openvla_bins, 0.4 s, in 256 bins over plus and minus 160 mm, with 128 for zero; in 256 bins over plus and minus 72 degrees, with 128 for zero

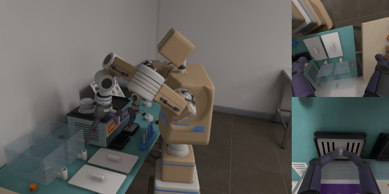R -110 205 1708, -23 88 41, -35 32 -88, 9, tips 0 -13 146, 0 13 146. L -178 151 977, -10 91 41, -49 31 -81, 126, tips 0 94 133, 0 -94 134. Base. Camera 868, 3 -93 -37

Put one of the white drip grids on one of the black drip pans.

129 128 128 128 128 128 32 128 118 131 128 141 132 128 128 128 128 128 128 255 128 128 128 128 128 128 128 128 128
